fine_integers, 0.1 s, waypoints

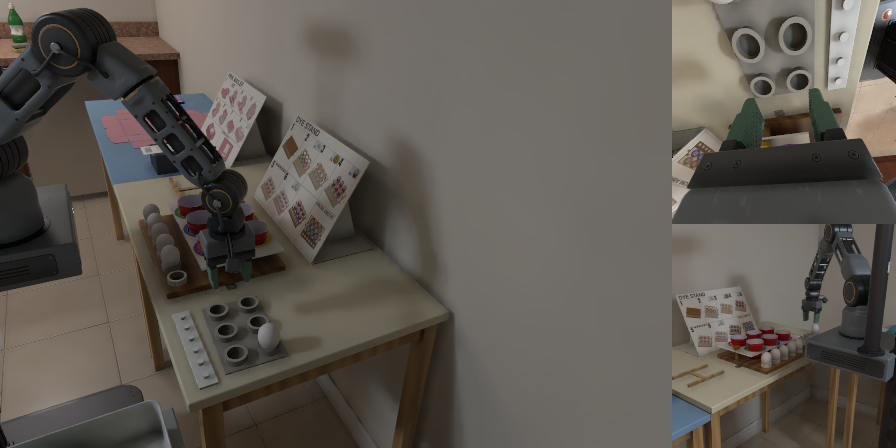R 442 -261 119, 0 1 -100, -100 3 0, 55. Base. Camera 220 -1051 705, 44 75 -49, 88 -48 6
44168,-26069,11947,-21876,22490,130,5469,0,0,0

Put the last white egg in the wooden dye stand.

46217,-33311,11166,-22192,22229,-30,5469,32,0,5
